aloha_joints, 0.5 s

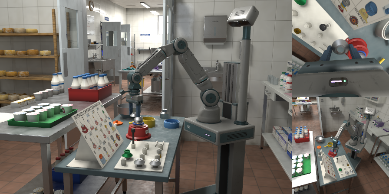R joints 32 28 27 102 -16 53 -13, 550 -96 193, 0 0 -100, 25 -97 0, 57. Torso joints 467. Base. Camera 1249 1441 609, -44 -88 -18, -89 45 0
[0.552, 0.490, 0.470, 1.785, -0.273, 0.927, -0.221, 0.52, 0.467, 0.000, 0.000, 0.000]

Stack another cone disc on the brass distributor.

[0.812, 0.370, 0.453, 1.877, -0.203, 0.936, -0.520, 0.48, 0.466, 0.000, 0.000, 0.000]
